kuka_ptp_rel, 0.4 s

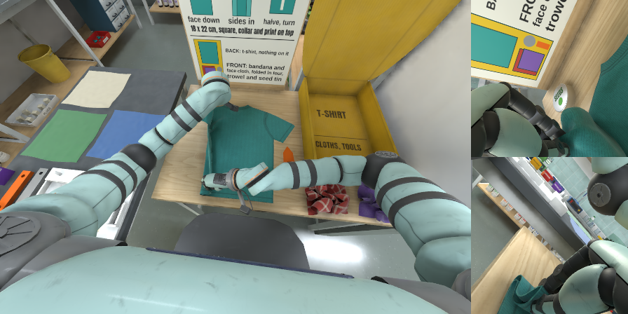R joints 59 28 -87 115 33 -36 42, 275 124 813, 3 34 -94, 8 94 34, 0, tips 11 32 106, 18 42 105, 4 42 106. L joints 49 21 -33 90 39 -122 79, 582 180 878, -1 40 -92, -99 -14 -6, 0, tips 13 -31 105, 18 -42 105, 3 -40 104. Torso joints 241. Base. Head 7 55. Camera 128 9 1347, 45 7 -89, 12 -99 -1

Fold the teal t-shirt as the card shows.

L: PTP_REL {A1 4.44, A2 -4.15, A3 -5.97, A4 -6.76, A5 -0.90, A6 -2.29, A7 -5.86}
